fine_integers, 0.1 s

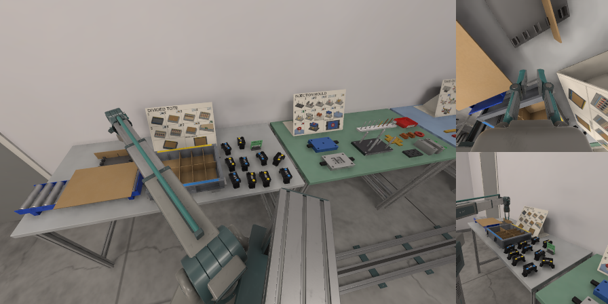R 746 -405 113, 0 0 -100, 8 -100 0, 19. Base. Camera -19 93 799, 23 -67 -70, -95 -32 0
74615,-40508,11331,-31359,-1223,54,1899,0,0,0

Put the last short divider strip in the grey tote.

82178,-41308,10831,-30912,-5442,60,1900,-4,-3,1
